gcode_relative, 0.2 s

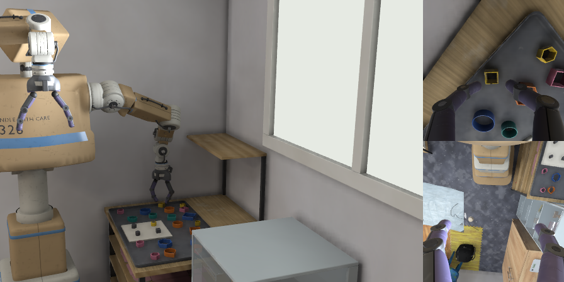R 283 25 513, 0 0 -100, 0 100 0, 126, tips 0 -74 146, 0 74 147. L -227 570 41, 0 0 -100, 76 65 0, 36, tips 0 27 146, 0 -26 146. Base. Camera 1780 -155 781, -88 43 -21, 43 90 1

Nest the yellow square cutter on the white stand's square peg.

T2 G91 G1 X-0.4 Y-0.1 Z-4.8 A0.0 B0.0 C0.0 S36.3
